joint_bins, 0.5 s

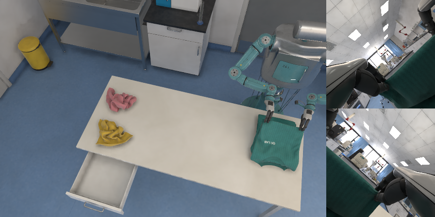R joints 56 32 -79 116 -24 -78 84, 551 -85 1014, 69 3 -73, 73 2 69, 2, tips 12 35 125, 22 51 126, 3 53 128. L joints 86 41 -114 122 -17 -81 110, 542 140 1014, 68 -3 -73, -73 4 -69, 0, tips 19 -36 125, 22 -52 126, 5 -49 127. Torso joints 349. Base. Camera 1624 -417 2678, -48 -20 -85, -33 94 -3

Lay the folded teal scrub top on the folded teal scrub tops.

105 133 112 140 91 117 142 0 128 128 128 128 128 128 128 128 128 104 125 113 138 93 101 138 0 128 128 128 128 128 128 128 128 128 127 128 128 128
